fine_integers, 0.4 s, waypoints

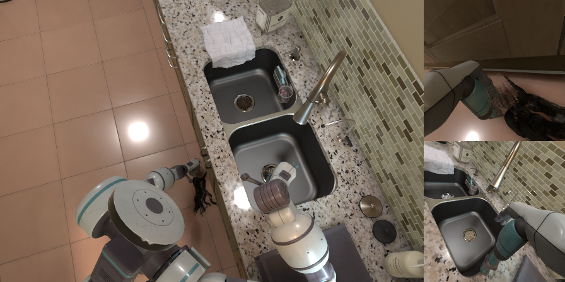R 586 -223 1098, 0 0 -100, 100 0 0, 119, tips 21 -14 152, 30 130 154, 6 130 155. L 638 273 24, 10 -14 -99, -98 -18 -7, 24, tips 16 -19 154, 29 -60 154, 6 -66 155. Camera 196 -250 2255, 28 25 -93, 67 -74 1
58630,-22350,109811,22204,22208,26,11900,2126,-1357,15191,2995,12958,15361,573,13025,15452,63826,27265,2400,23586,-19867,2574,2383,1611,-1878,15429,2936,-6032,15416,580,-6571,15500

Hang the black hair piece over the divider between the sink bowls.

58780,-22267,109759,22207,22212,3,11900,2124,-1353,15192,2996,12954,15362,572,13023,15453,63051,28128,4229,23690,-19960,3029,0,2159,-4186,15284,2937,-6021,15417,580,-6071,15400
